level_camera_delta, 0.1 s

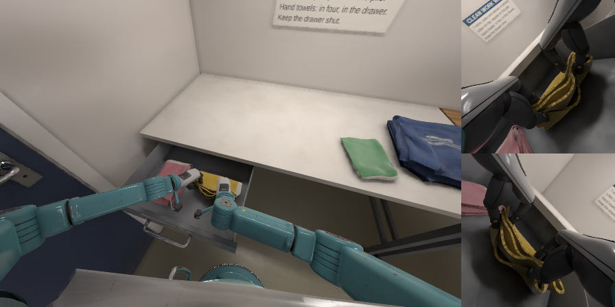R -31 613 302, 1 97 24, 3 -24 97, 5, tips 15 30 125, 21 51 126, 5 49 127. L -143 614 338, 14 97 18, -59 23 -77, 5, tips 17 -33 125, 22 -53 126, 7 -53 126. Base. Head 5 50. Camera 1350, 0 77 64, 100 0 0

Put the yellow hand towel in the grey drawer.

R499509495497500500495t505543480i497474486m500485491 L498509495498500502496t504460480i497528485m498514492 B500500500
